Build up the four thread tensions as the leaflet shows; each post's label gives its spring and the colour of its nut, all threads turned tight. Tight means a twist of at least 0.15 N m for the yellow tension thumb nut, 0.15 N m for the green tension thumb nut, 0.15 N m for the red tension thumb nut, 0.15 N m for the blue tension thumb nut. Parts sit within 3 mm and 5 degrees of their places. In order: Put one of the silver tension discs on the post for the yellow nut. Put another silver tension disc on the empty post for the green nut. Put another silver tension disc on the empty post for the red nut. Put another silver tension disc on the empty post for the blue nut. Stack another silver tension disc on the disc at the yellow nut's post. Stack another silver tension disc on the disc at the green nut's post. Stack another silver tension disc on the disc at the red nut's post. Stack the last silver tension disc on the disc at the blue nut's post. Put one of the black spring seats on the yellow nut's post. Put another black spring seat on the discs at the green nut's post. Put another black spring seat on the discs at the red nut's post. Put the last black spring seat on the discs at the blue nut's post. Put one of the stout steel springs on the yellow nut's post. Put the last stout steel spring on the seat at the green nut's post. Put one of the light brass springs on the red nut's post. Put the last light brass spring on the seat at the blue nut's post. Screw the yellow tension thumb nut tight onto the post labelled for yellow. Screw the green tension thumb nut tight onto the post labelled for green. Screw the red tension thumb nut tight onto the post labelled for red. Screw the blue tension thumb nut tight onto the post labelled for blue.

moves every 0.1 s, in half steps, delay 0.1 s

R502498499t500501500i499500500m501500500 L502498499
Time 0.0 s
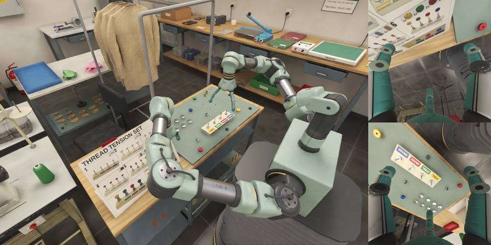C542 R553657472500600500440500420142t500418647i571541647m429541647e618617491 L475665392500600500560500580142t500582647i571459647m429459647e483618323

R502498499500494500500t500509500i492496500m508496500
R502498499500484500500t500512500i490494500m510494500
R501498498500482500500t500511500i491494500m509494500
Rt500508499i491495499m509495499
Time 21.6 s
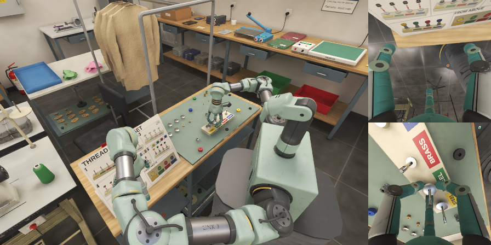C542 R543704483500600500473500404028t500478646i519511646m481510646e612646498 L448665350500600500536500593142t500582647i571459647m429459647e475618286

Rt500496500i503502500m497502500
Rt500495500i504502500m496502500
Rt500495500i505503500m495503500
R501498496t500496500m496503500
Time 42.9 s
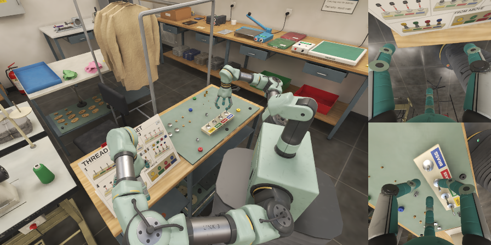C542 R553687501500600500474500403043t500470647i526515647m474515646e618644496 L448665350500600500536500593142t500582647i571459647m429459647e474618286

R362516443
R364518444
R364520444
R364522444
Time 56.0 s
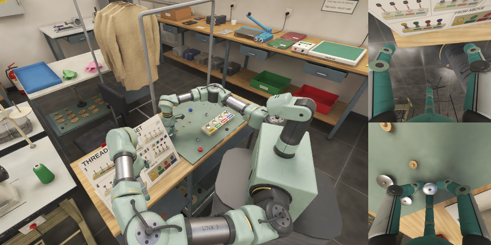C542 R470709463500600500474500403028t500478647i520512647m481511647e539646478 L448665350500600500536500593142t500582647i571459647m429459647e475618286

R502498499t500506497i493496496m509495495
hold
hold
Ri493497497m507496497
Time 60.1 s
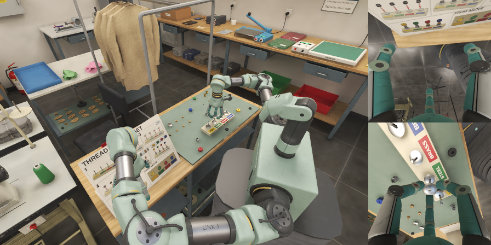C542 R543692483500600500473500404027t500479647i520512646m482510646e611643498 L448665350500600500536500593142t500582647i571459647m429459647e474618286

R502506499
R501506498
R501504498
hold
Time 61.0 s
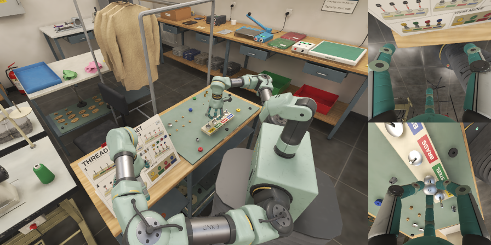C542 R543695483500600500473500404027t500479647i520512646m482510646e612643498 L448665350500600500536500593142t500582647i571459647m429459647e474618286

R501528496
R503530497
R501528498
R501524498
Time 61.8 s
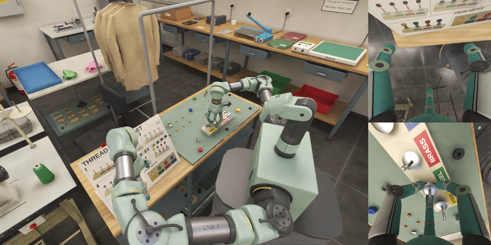C542 R543703483500600500473500404027t500479647i520512646m482510646e612645498 L448665350500600500536500593142t500582647i571459647m429459647e475618286

R501500496500498500500t500499500i501500500m499500500
Rt500498500i502501500m498501500
Rt500496500i503502500m497502500
R502496499500498500500t500496500i504503500m496502500
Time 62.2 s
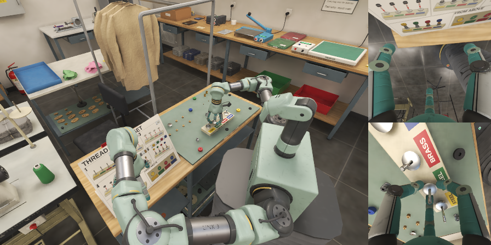C542 R543703483500600500474500404031t500477647i522512647m480511647e612645498 L448665350500600500536500593142t500582647i571459647m429459647e475618286

R502496499t500493500i505503500m494504500
Ri503502500
hold
R501496498
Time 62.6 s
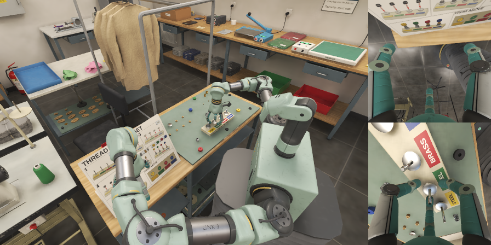C542 R543703483500600500474500403043t500470647i526515647m475515647e612645498 L448665350500600500536500593142t500582647i571459647m429459647e475618286

R501482498
R501464498
R499430498
R495404496e481470501
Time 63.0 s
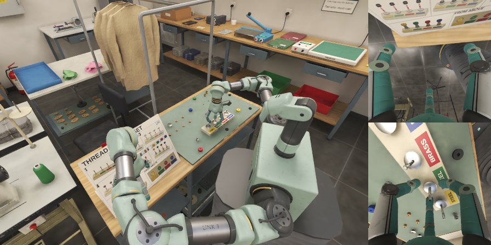C542 R543699484500600500474500403044t500470647i526515647m474515647e612644498 L448665350500600500536500593142t500582647i571459647m429459647e475618286

R463412498e449462504
R423440498e417456505
R387478500e384464504
R366502502
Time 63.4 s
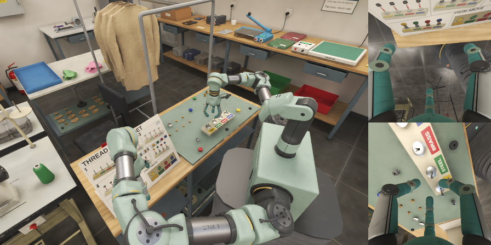C542 R533688484500600500474500403044t500470647i526515647m474515647e602638498 L448665350500600500536500593142t500582647i571459647m429459647e474618286

R360516501
R360522501502502501500
R360524501
R360524501501502502500
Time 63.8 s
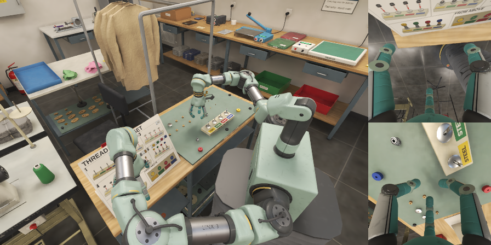C542 R510691484501600500474500404044t500470647i526515647m474515647e580636496 L448665350500600500536500593142t500582647i571459647m429459647e475618286

R360524501
R360522501
R364522502
R368522501
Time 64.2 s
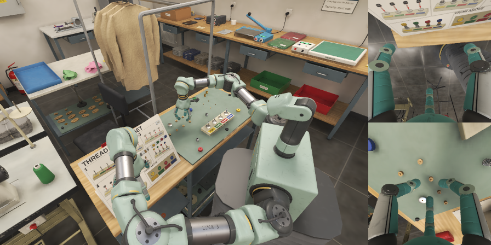C542 R487695485501600500473500404044t500470647i526515647m474515647e558637489 L448665350500600500536500593142t500582647i571459647m429459647e475618286

R387526500
R408532500
R439534501
R466534501
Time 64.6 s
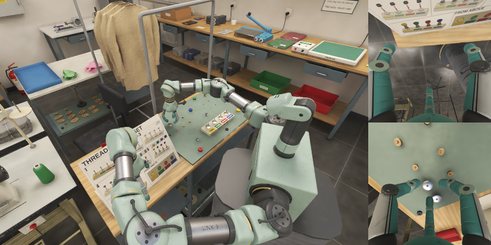C542 R471701485500600500473500404044t500470647i526515647m474515647e541640479 L448665350500600500536500593142t500582647i571459647m429459647e475618286

R487524500
hold
R502504499500502500500
hold
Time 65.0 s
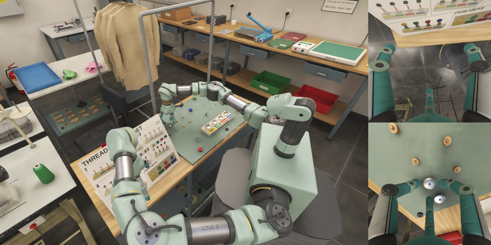C542 R469704485500600500473500404044t500470647i526515647m474515647e539642478 L448665350500600500536500593142t500582647i571459647m429459647e475618285

hold
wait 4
R504496499
hold
hold
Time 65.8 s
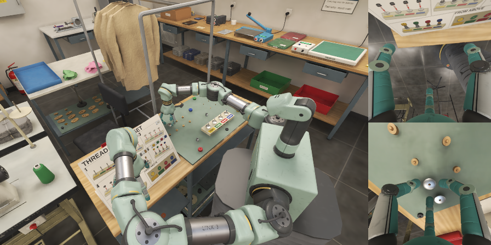C542 R469704485500600500472500404044t500470647i526515647m474515647e539642478 L448665350500600500536500593142t500582647i571459647m429459647e475618286

hold
R504504499
R504512499
R504522499
R502524499
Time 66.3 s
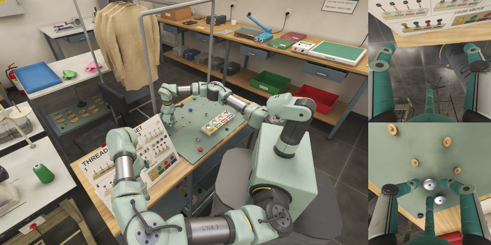C542 R469705486500600500472500404044t500470647i526515647m474515647e540643478 L448665350500600500536500593142t500582647i571459647m429459647e475618286

R502522499
R502514499t500505500i496498500m504498500
R502506499501498502500t500509500i493496500m507496500
R502502499500496500500t500504499i495497499m505497499
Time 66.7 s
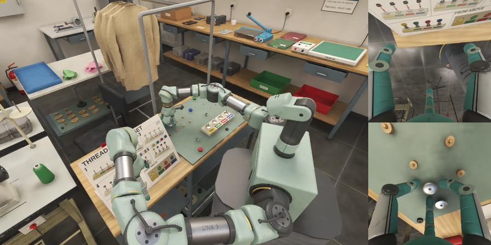C542 R469709486500600500472500404040t500472647i524514647m476514647e540645478 L448665350500600500536500593142t500582647i571459647m429459647e475618286

R502498499500496500500t500503500i498498500m502499500
R502498499t500505500i496497500m504497500
Rt500504500m503498500
Rt500501500i499500500m501499500
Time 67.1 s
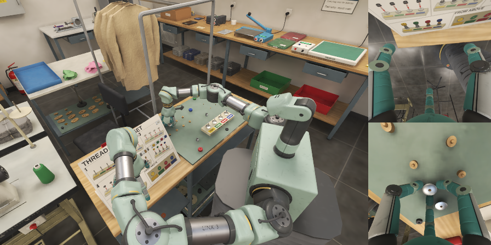C542 R469709486500600500474500403029t500478647i520511647m480511647e539646478 L448665350500600500536500593142t500582647i571459647m429459647e475618286

Rt500503498i496498497m504498497
Rt500505497i493496496m507496496
Rm507496497
Rt500506498i493496497m507496497
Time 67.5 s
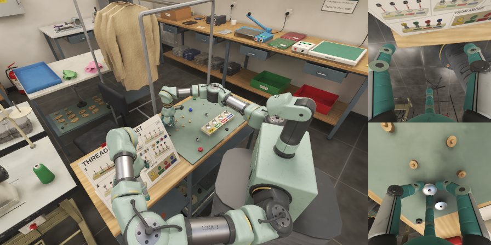C542 R469710486500600500474500403026t500479646i519511646m481511646e539646478 L448665350500600500536500593142t500582647i571459647m429459647e475618286

R502494499
R502488499i492496497m508496497
R505470497m508495497
R511446499
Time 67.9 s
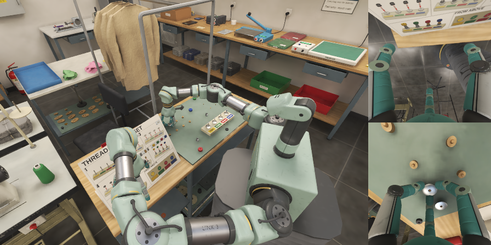C542 R469709486500600500474500403026t500480646i519510646m481511646e540645478 L448665350500600500536500593142t500582647i571459647m429459647e475618286

R535432502
R573434507
R610446509
R632458512
